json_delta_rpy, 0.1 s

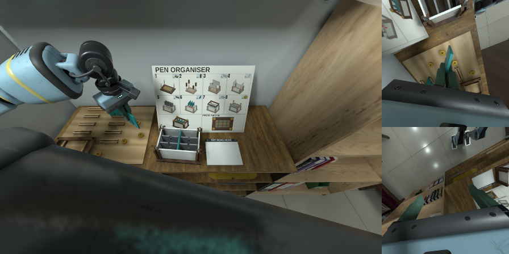R 290 -320 359, 0 0 -100, 0 100 0, 110. L 397 331 171, -1 0 -100, -93 37 1, 4. Base. Head 15 53. Camera 141 19 542, 58 15 -80, 26 -97 0

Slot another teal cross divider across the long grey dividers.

{"left": {"position": {"x": 0.9, "y": -15.2, "z": 0.9}, "rotation": {"roll": -0.3, "pitch": 0.0, "yaw": -4.0}, "grip": 0.00}}
